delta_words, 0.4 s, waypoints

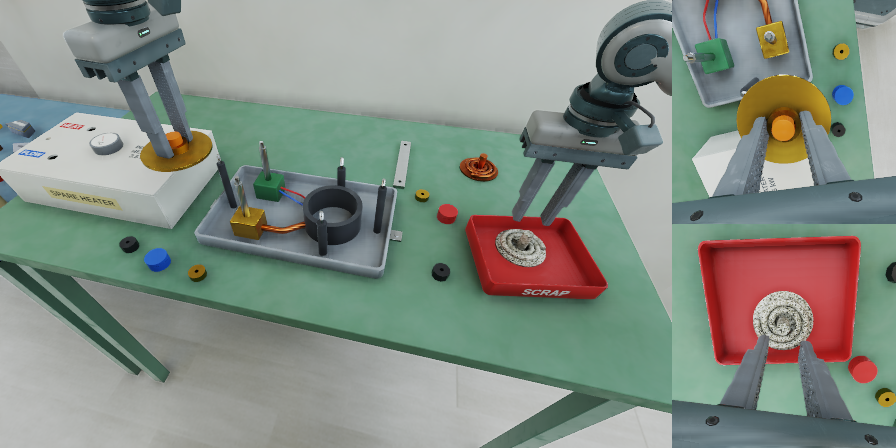R 324 387 384, 0 100 0, -98 0 22, 34. L -249 282 438, 0 100 0, -33 0 -95, 37. Camera 1281, 0 73 68, 100 0 0

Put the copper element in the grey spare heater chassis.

R left 3 up 14 away 152 tipaway 0 L up 1 close 10
